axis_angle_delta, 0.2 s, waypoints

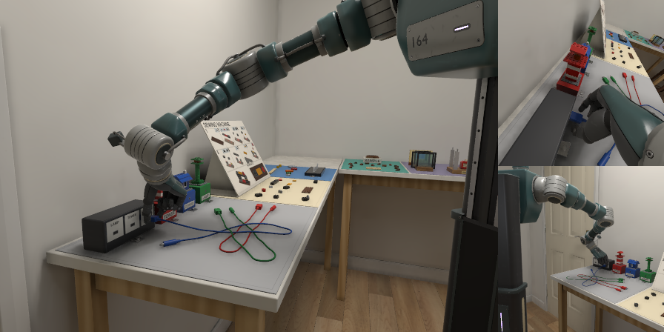R 543 -344 45, 27 -22 -94, -63 -78 0, 16, tips 15 25 125, 15 69 125, 6 43 72, -10 40 64, -22 39 59. Base. Camera 524 428 281, -27 -95 -15, -96 27 1

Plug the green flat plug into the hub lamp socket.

position: 0.0 0.0 0.0; rotation: 0.38 0.89 -0.25 0.1; gripper: 1.6; thumb: -0.1 0.0 0.0; index: 0.0 -0.1 0.0; middle: 0.0 0.0 0.2; ring: 0.0 0.0 0.2; little: 0.0 0.0 0.0
